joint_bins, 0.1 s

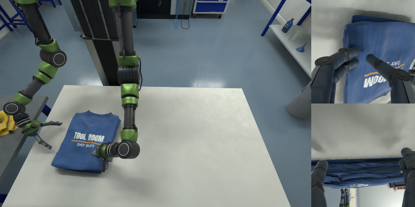R joints 23 -1 77 55 -62 145, 466 -216 841, -7 62 -78, -100 -10 1, 126, tips 0 -75 146, 12 74 147, -12 74 147. L joints 8 22 54 67 -92 74, 574 126 890, 0 -47 -88, 1 -88 47, 11, tips 0 14 146, 12 -14 147, -12 -14 147. Torso joints 768. Base. Camera 766 426 1677, -58 -6 -81, -11 99 0

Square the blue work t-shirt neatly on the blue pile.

128 128 128 128 128 128 255 128 128 128 128 128 128 128 128 128 128 127 129 128 128 129 26 128 131 128 128 125 128 128 125 128 128 128 128 128
